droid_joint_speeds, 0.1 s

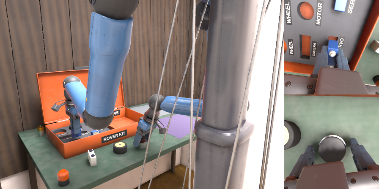R joints -29 -27 120 -8 -73 22, 324 -114 32, 37 5 -93, 14 -99 0, 76. L joints -12 17 89 0 -106 -83, 527 123 92, 0 0 -100, -100 8 0, 19. Torso joints 735. Base. Camera -341 534 492, 69 -68 -24, -70 -72 1

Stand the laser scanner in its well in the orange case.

[0.00, 0.00, 0.00, 0.00, 0.00, 0.00, 0.19, 0.00, -0.02, -0.09, 0.00, 0.10, 0.00, 1.00, 0.000, 0.000, 0.000, 0.00]
